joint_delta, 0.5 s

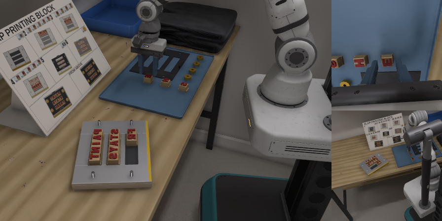R joints 8 26 118 1 37 93, 514 -66 50, 0 1 -100, 98 -21 -1, 38. Torso joints 434. Camera 397 988 655, 4 -81 -59, -100 -8 5

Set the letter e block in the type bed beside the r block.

R503511501493487506500
